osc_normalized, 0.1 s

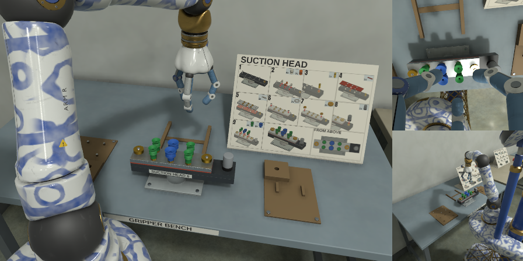R 431 -197 1091, 0 1 -100, -71 -71 0, 48, tips 0 -32 146, 28 16 147, -28 16 147. Base. Camera -243 -196 1494, 81 -1 -59, 0 -100 1

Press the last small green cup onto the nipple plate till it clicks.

done
